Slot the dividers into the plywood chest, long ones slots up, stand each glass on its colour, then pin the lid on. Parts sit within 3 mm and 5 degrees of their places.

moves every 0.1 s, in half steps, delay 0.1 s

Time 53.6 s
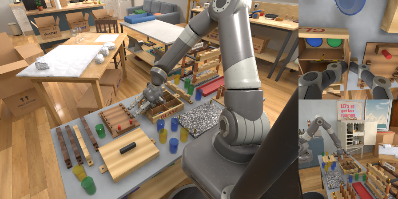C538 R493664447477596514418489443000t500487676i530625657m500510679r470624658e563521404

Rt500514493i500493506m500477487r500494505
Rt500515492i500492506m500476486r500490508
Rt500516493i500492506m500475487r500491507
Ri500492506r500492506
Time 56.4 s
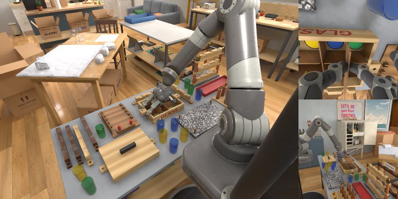C538 R507669456475595517419489443000t500488675i530594676m500508677r470596676e571524408

hold
hold
R500508502498500498500
R500516502
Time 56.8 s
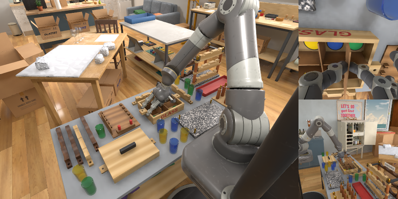C538 R506669456476596516419489443000t500488675i530594676m500508677r470596676e572524409

R498520502
R498522500
R500522500
R502520500
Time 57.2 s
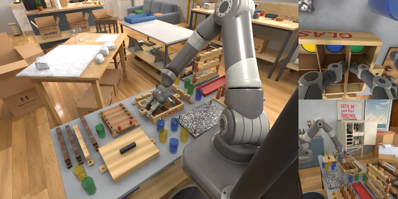C538 R506673456476596515419489443000t500488675i530594676m500508677r470596676e570527411

R500514500
R500510500
hold
Rt500511495m500481491r500499500
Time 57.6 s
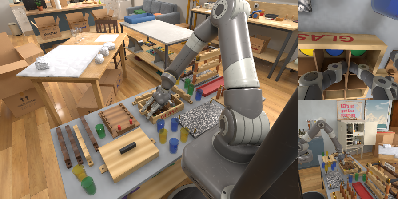C538 R506677456476596515419489443000t500488675i530594676m500508677r470596676e568529413

Rt500504498m500493497
R500500500t500499500m500501500r500501500
Rt500498500m500502500r500501500
R500500500t500497500m500503500
Rt500496500m500503500
Rt500494500i500514493m500506500r500514492
Rt500496500i500517491m500504500r500520487
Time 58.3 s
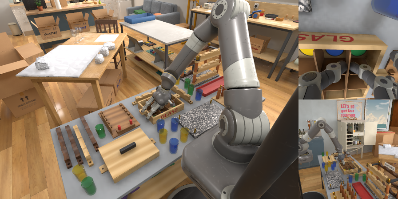C538 R506677456476596515419489443004t500485675i530594676m500512678r470596676e568528413

Ri500517490m500503500r500520487
R500496500i500516489r500516489
R500474500i500514490r500510493
R498450498500502500500i500511492r500507495
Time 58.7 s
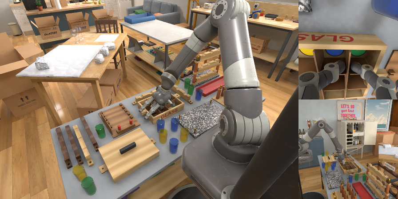C538 R506676456476596515419489443012t500481675i530613666m500516678r470617663e568528413

R490438497498510498500r500503497
R477442497498522498500i500502498
R461466497498536498500r500503497
R449488493496548499500i500502498
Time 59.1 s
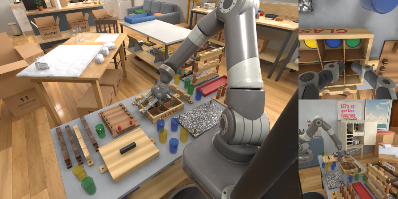C538 R504664456478596516414489450012t500481675i530623659m500516678r470621660e569522406

R440498492496556499500i500503497
R441498494496558499500
R438498492496560499500r500504496e423508484
R436500491496562499500
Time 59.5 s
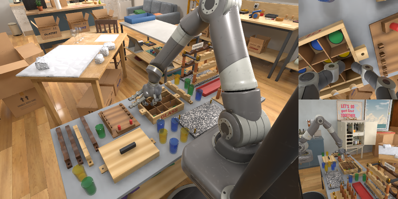C538 R492663455487597520401489489012t500481675i530622659m500516678r470622659e551520400

R434500491494564501500
R434500491494564501500
R434500493496564501500r500503497
R434500493496564503500
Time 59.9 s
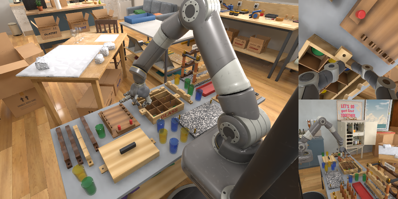C538 R478663453497598520408489538012t500481675i530622659m500516678r470622659e535524398

R434500493496564503500
R436500493497564505500r500503497
R436500493499562504500
R434500491499562504500
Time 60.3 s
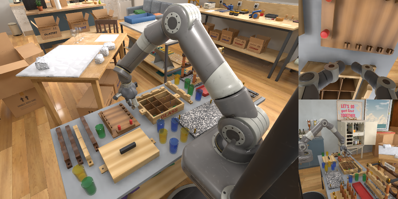C538 R463663451504599516439490578012t500481675i530622659m500516678r470621660e522531396

R434500491499564504500
R436500493499564504500r500503497
R437500495501564506500
R436500493501564506500
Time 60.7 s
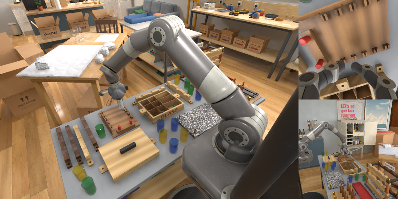C538 R449663449509599511484490598012t500481675i530622659m500516678r470620661e510539394

R434500493501562506500r500503497
R437500495503562506500
R436500493503564506500r500503497
R436500491503564506500r500503497
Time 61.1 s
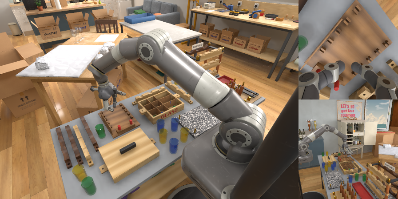C538 R434663447509599508534490594012t500481675i530622659m500516678r470619662e500550391

R438502492505560505500r500506494
R441504494505558505500
R453512494503546504500
R471526496502528502500
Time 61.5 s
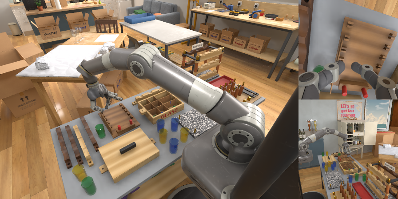C538 R420663445509599506574489567012t500481675i530622659m500516678r470618663e492563389

R488524500502514502500
R496510503
hold
hold
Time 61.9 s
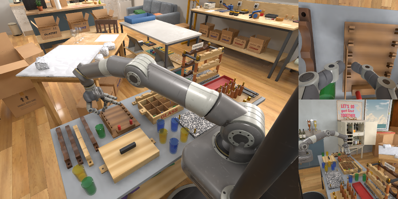C538 R416667445509599506583489555012t500481675i530622659m500516678r470619662e489570389

hold
hold
R502518500
R500536500
R500542500
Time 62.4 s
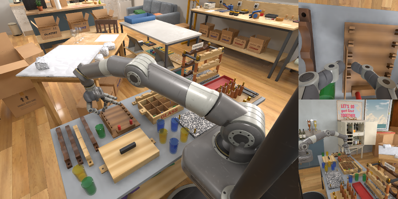C538 R416668445509599506582489556012t500481675i530622659m500516678r470619662e489570389

R500536502t500503500i500503497m500496500
R502522500t500504500m500495500
R500506500
Rt500504500i500503497m500495500
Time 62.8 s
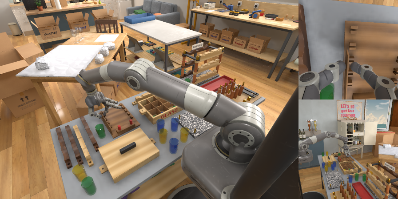C538 R417676445509599506582489556008t500483675i530622660m500514678r470619662e488575389

R500500500t500504500m500495500
Rm500495500
Rt500499500m500499499
Rt500505498i500502498m500490495r500504496
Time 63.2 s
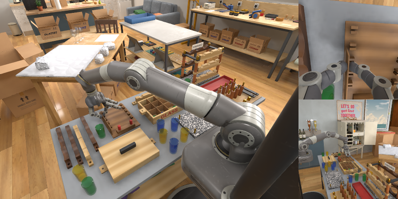C538 R416676445509599506582489556000t500486676i530621660m500510679r470619662e488574389

Rt500512495i500498501m500481490r500501500
R500498500t500516492i500494504m500476487r500496503
R500480500i500493505r500494505
R500458500t500515493i500495503m500476488r500492506
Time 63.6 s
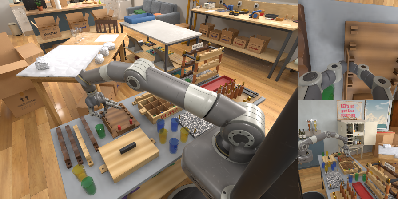C538 R416676445509599506582489556000t500487675i530615665m500508677r470618663e488574389

R502432500i500498501r500492505
R506418501i500501499r500494504e516454500
R520420511i500503498r500494503
R541438522r500493504
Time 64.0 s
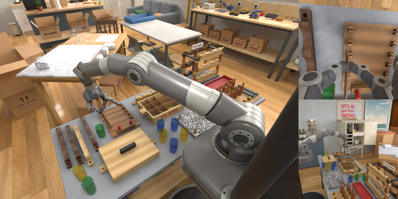C538 R417663445509599506582490556000t500488675i530604673m500508677r470608670e490566389

R572466536498500498500
R593488548r500493503
R606498554498502498500
R608498554i500503498r500496502
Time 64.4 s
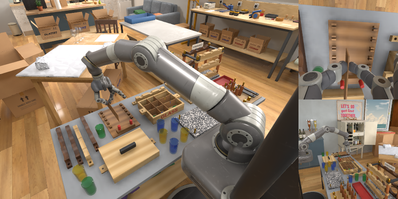C538 R431654453509599505582490556000t500488675i530605672m500508677r470601674e498553391

R606500552498500498500r500496502
R606500552
R606500554498502498500
R608498554
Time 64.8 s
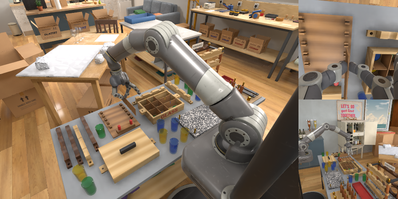C538 R455654465509599504582490556000t500488675i530604673m500508677r470596676e509543396

R608500554498500498500
R606500554
R607500556497502496500
R608498554e549494532
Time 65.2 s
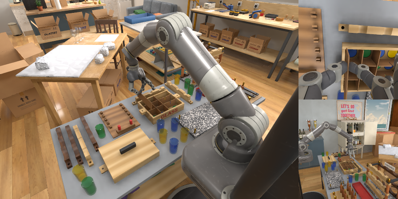C538 R479654477510599502583490556000t500488675i530604673m500508677r470595676e519538402

R608500554
R606500554500500498500
R598506549498500498500
R585514543
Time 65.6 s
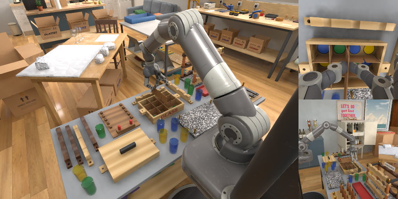C538 R504654489511599501583490555000t500488675i530604673m500508677r470595676e530537409

R556526528
R528534514
R508524503
hold
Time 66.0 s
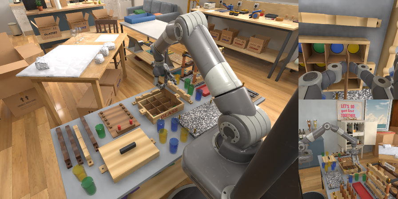C538 R517660496512599500583490555000t500488675i530605673m500508677r470595676e535541415

R500498500
hold
hold
hold
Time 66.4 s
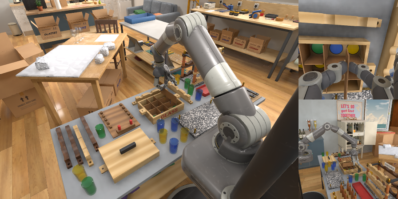C538 R517660496512599500583490555000t500488675i530605673m500508677r470595676e535541415

R500508500
R498516502
R498518502
R498516500
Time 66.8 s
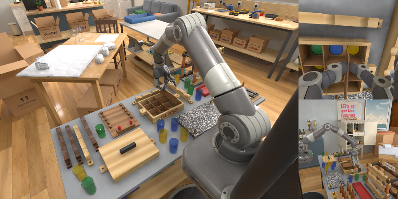C538 R517662496512599500583490555000t500488675i530605672m500508677r470595676e534542415

R498512500
R497508505
R499510504
R500514500
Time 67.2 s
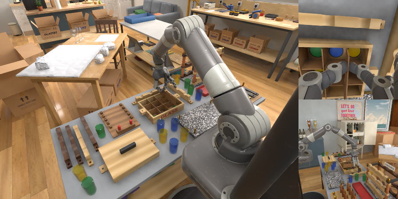C538 R516665497512599500583490555000t500488675i530605672m500508677r470595676e534544417

R502516498504500501500
R503516495509500505500
R503508495
R502502498
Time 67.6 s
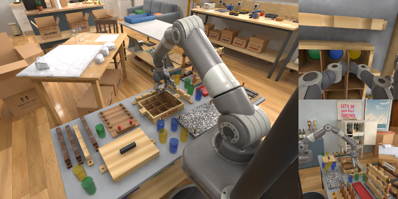C538 R517668496510599503583489555000t500488675i530605672m500508677r470595676e534544416

hold
hold
R502506498502498502500
R502514498
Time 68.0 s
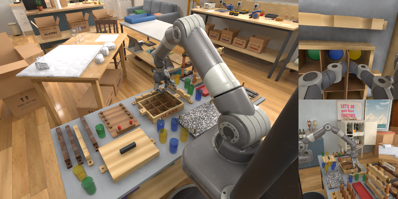C538 R517669496510599504583490554000t500488675i530605672m500508677r470595676e534543416

R500520498
R500522500
R500522500
R500520500
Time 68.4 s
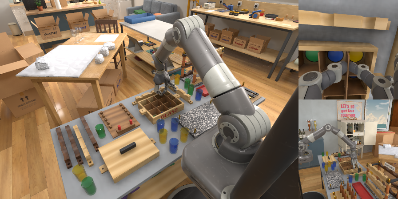C538 R517673496509599505583490555000t500488675i530605672m500508677r470595676e534544417

R500516500
R500510500
R500504500
Rt500512495m500482492
